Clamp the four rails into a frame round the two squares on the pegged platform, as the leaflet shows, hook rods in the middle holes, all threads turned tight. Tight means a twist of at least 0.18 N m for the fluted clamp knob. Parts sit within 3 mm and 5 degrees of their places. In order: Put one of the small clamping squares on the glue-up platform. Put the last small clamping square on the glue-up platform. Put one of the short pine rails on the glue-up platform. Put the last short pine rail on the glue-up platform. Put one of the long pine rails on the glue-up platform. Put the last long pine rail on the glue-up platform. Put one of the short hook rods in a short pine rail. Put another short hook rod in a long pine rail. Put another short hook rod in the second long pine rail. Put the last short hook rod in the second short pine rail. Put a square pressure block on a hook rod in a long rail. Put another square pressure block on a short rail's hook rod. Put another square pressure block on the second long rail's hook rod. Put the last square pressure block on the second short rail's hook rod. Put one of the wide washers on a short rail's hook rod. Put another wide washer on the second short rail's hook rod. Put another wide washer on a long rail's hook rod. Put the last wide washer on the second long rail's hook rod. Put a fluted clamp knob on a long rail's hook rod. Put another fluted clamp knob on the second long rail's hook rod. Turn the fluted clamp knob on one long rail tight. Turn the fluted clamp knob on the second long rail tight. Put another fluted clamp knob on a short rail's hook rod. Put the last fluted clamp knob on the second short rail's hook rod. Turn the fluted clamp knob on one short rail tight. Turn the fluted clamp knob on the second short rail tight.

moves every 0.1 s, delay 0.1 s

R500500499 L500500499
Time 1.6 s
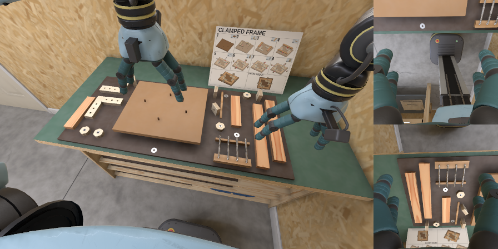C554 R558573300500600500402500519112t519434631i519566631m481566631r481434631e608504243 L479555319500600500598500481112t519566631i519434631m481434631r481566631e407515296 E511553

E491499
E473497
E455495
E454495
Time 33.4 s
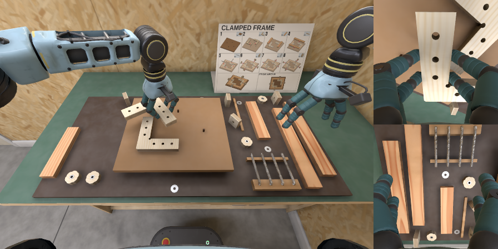C552 R582580319500598479400500499112t519434631i519566631m481566631r481434631e618531263 L479595342499600500414499448033t519524630i519475631m481475631r481525631e416529296 E500552

L572505500500532499500
L568509500501530499500e563514507
L556514500501525499500
L541517499501519499500
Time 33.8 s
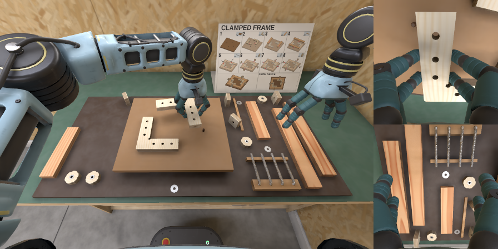C552 R582580319500598479400500499112t519434631i519566631m481566631r481434631e618531263 L505597343499600499401499485033t519524630i519475631m481475631r481525631e438533301 E500552

L524518499501511499500
L510514500501506499500
L502509500
hold
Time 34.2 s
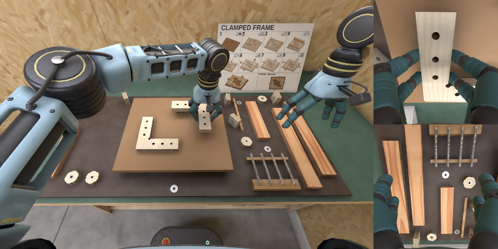C552 R582580319500598479400500499112t519434631i519566631m481566631r481434631e618531263 L513602343500600499400500499033t519524630i519475631m481475631r481525631e449538301 E500552

hold
hold
hold
hold
Lt500480493
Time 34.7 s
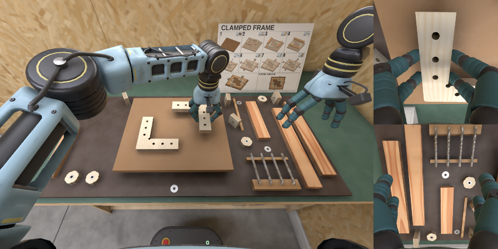C552 R582580319500598479400500499112t519434631i519566631m481566631r481434631e618531263 L514603343500600500400500500033t519524630i519475631m481475631r481525631e450538301 E500552

L498499499
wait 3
L498500499
L498501500501499500500
L498503500
L498504501502499500500
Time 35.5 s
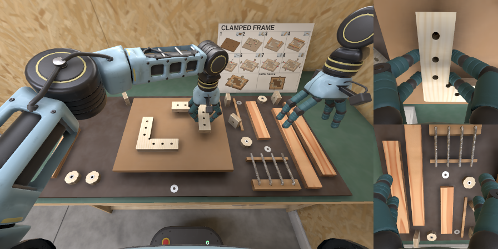C552 R582580319500598479400500499112t519434631i519566631m481566631r481434631e618531263 L513603343500600500400500499033t519524630i519475631m481475631r481525631e449538301 E500552

L498505500
L498505500
L498505499
L498506499
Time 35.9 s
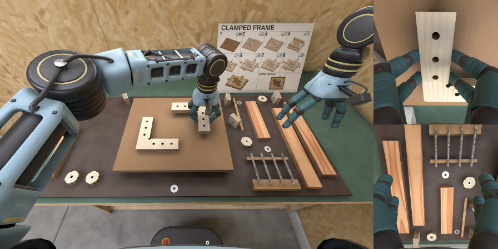C552 R582580319500598479400500499112t519434631i519566631m481566631r481434631e618531263 L513606344500600501400500498033t519524630i519475631m481475631r481525631e449539301 E500552

L499506499
L499506499
L499506499
L499505499
